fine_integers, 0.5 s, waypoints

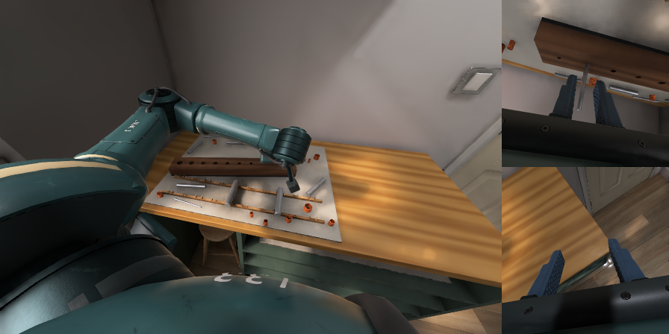R 471 -351 233, 64 -1 -77, 0 -100 1, 60. L 487 216 83, 59 39 -71, -57 82 -2, 24. Base. Head 35 42. Camera 98 48 419, 61 42 -67, 57 -82 0
47136,-35105,23284,29493,-4,10649,5965,48701,21605,8312,-7134,22631,2744,2369,0,0,0,6031,7332

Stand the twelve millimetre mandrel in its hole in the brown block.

47123,-35112,23288,29493,-3,10653,5965,50665,24573,12890,-11433,21033,-3374,2369,0,0,0,6031,7331
